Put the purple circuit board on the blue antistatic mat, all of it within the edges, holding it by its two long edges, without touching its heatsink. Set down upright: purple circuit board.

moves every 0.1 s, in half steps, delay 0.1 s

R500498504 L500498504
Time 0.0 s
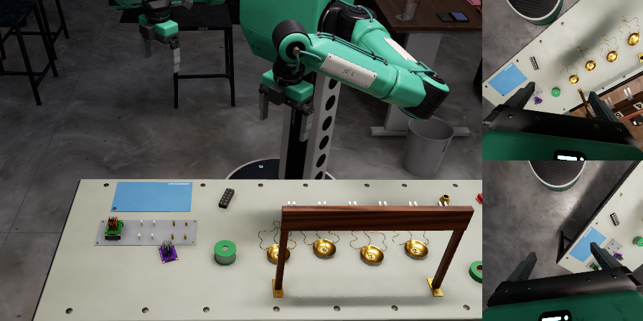C538 R450668568500600501573501431110e413645647 L530668492500600501573500432110e612651510

L494500500500498500500
L484506498498494501500e489494498
L466516490496488501500e477486496
L448524481494482500500e464478495
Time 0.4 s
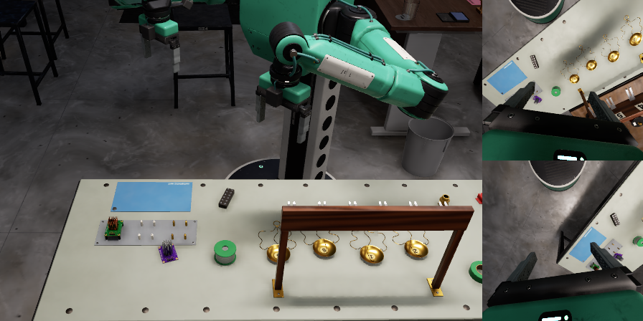C538 R450668568500600501573501431110e413645647 L528669491500600500575500434110e611651510

L432534475492476501500e450482493
L419540469491470504500e433498492
L414544467491468504500e420508492
L412548467490468502490e415510496
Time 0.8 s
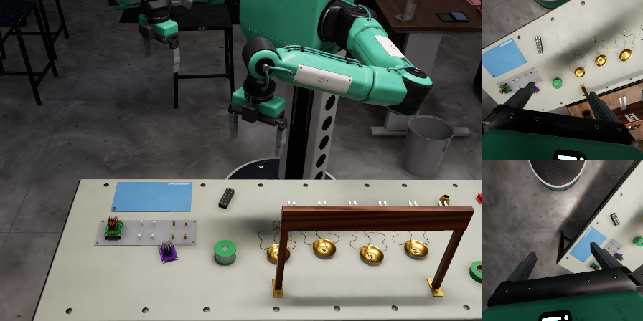C538 R450668568500600501573501431110e413645647 L512677484500600495587498450110e601648508

L415550468490468502500
L417550468491468504481
L418552470491468504500
L418556470489466504490
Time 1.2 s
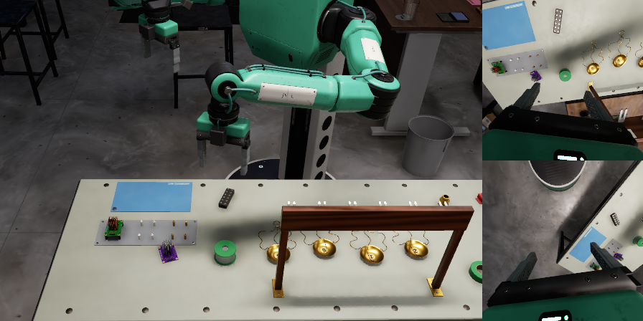C538 R450668568500600501573501431110e413646647 L496687477501599489595496470090e584651508

L422560470489468504500
L424564469490468502490
L427568472490468502500e402520529
L430572473489468504490
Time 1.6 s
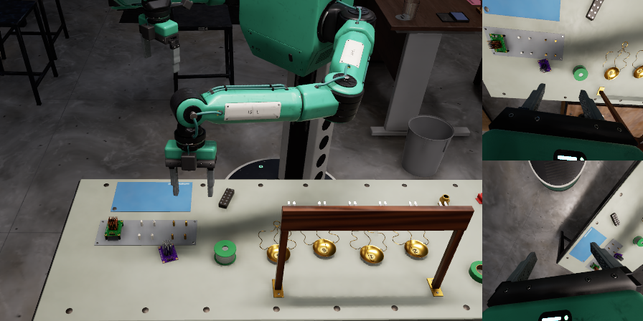C538 R450668568500600501573501431110e413646647 L477703469504598482600496497070e564656511

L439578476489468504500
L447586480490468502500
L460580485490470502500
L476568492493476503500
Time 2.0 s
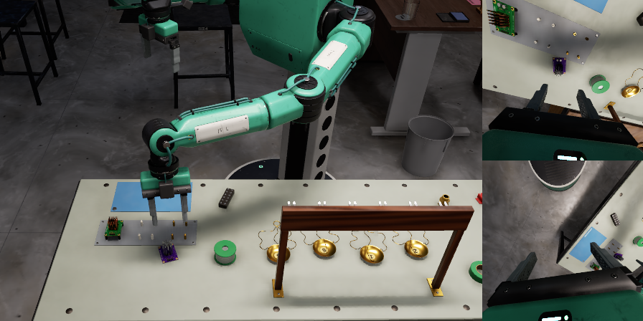C538 R450668568500600501573501431110e413646647 L465718464507597477598497519060e544662520

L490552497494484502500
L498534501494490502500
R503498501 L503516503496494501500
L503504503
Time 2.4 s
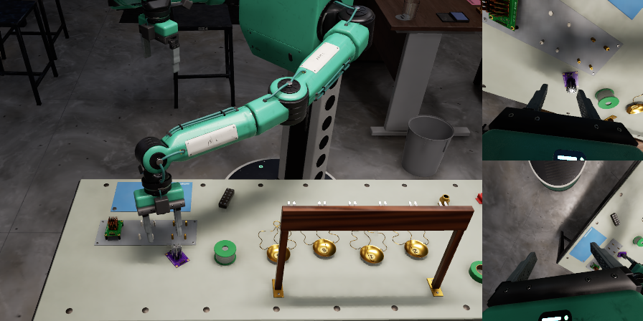C538 R450668568500600501573501431110e413646647 L462731462509596474595500533060e536668526

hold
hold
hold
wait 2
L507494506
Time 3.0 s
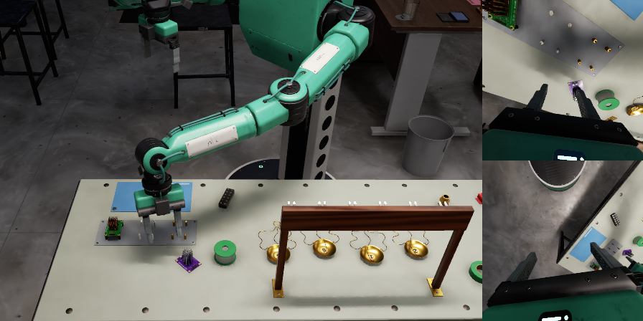C538 R450668568500600501573501431110e413646647 L462731462509596474594500533060e536668526

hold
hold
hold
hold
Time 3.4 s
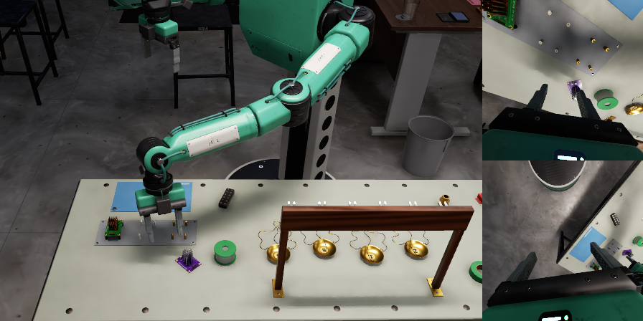C538 R450668568500600501573501431110e413646647 L462731463509596474594500533060e537668525

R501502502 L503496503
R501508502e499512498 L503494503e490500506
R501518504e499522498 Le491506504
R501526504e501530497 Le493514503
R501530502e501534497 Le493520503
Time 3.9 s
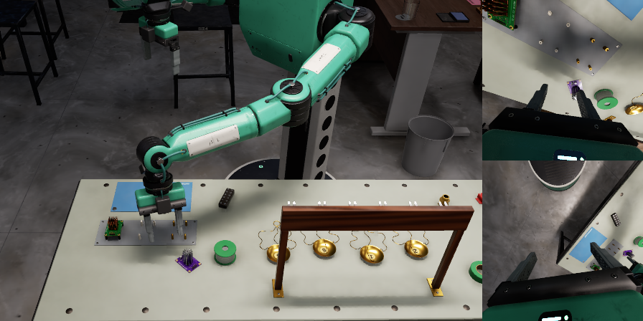C538 R450670568500600501573501431110e413648647 L462730463509596474594500533060e537668524

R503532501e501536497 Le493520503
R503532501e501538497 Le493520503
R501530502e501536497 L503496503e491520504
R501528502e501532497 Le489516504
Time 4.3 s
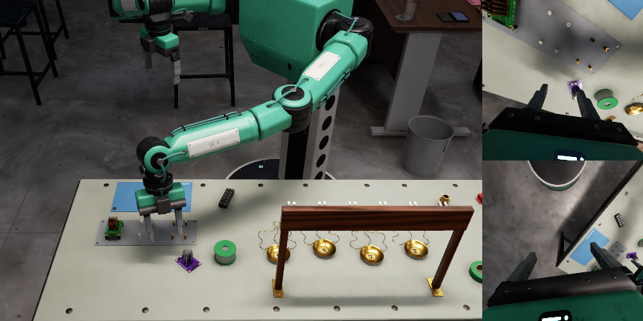C538 R450678568500600501573501431110e413655647 L462730462509596474594500533060e538672523

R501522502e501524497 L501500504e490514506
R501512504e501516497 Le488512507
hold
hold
